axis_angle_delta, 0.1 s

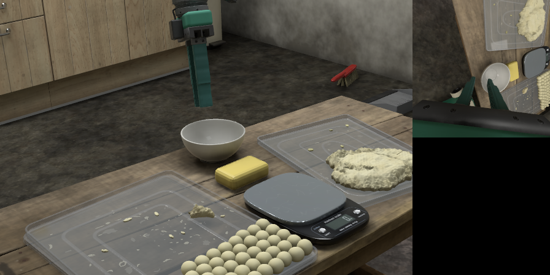R 187 527 90, 29 -13 -95, 86 -40 32, 36. Camera 1170 -229 567, -72 56 -41, 63 78 -5

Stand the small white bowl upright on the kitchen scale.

position: 0.1 0.0 -0.3; rotation: 0.47 0.87 0.14 0.1
